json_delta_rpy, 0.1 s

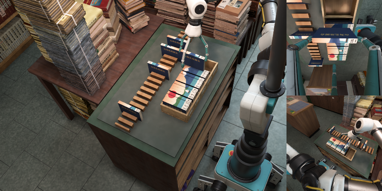R 454 -195 245, 1 31 -95, -86 48 15, 153, tips 0 -87 200, 74 46 200, -64 37 203. Base. Camera -18 717 1397, 40 -42 -81, -84 -52 -15

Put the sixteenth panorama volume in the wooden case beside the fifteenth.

{"arm": {"position": {"x": -4.1, "y": -6.9, "z": -2.9}, "grip": 0.79}}
